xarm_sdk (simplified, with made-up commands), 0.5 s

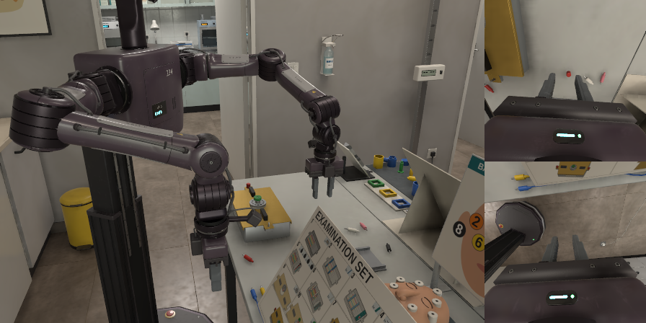R 455 -350 163, 0 0 -100, 54 -84 0, 28. L 574 199 124, -1 0 -100, 83 56 -1, 38. Base. Camera 779 -949 709, -36 85 -38, 93 38 -3
right.set_servo_cartesian([455.2, -349.7, 162.6, -179.9, 0.1, 32.9])
right.set_gripper_position(215)
left.set_servo_cartesian([573.5, 199.1, 124.1, -179.6, -0.4, 124.1])
left.set_gripper_position(297)
base.move(0.0, 0.0, 0.0)

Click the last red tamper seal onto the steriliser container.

right.set_servo_cartesian([454.8, -350.4, 162.6, -179.9, 0.1, 32.9])
left.set_servo_cartesian([606.6, 177.6, 77.1, -180.0, 0.1, 124.6])
